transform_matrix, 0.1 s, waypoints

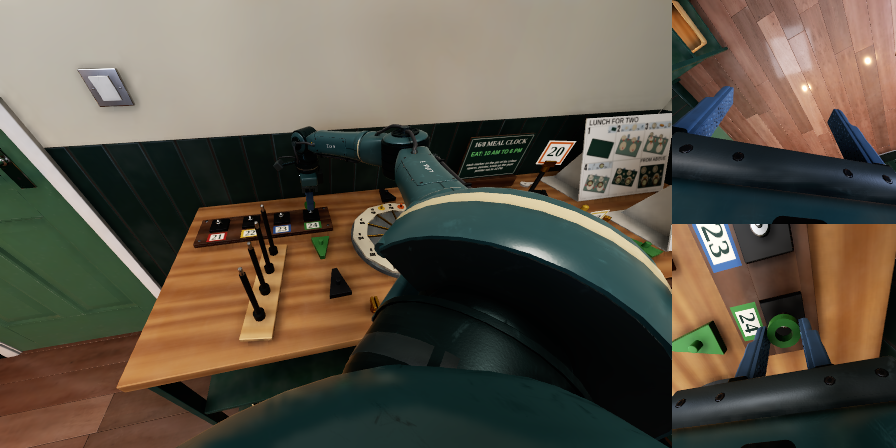R 526 -514 70, 1 1 -100, 74 -67 0, 35. L 291 439 221, 0 0 -100, -12 99 0, 110. Base. Head -53 40. Camera 80 -68 503, 46 -61 -64, -80 -60 0
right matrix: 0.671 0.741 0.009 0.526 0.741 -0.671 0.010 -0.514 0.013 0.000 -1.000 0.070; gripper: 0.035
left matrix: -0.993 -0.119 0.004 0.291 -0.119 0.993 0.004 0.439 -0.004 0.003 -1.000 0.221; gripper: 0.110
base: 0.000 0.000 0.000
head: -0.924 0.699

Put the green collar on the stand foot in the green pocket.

right matrix: 0.671 0.741 0.009 0.526 0.741 -0.671 0.010 -0.514 0.013 0.000 -1.000 0.055; gripper: 0.022
left matrix: -0.993 -0.118 0.000 0.292 -0.118 0.993 0.002 0.438 0.000 0.002 -1.000 0.221
head: -0.917 0.700
